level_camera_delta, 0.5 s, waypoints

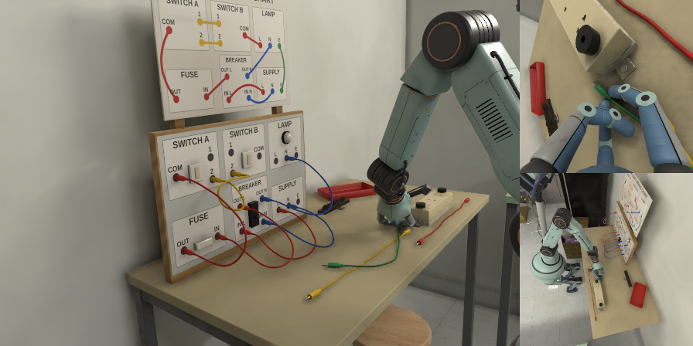R 376 410 1120, 32 70 64, -32 72 -62, 22, tips 0 28 102, 14 4 146, -14 5 146. Base. Camera 425, -1 21 98, 100 6 0

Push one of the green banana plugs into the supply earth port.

R501507501499500500478t500500499i487500495m511500495 B500500500
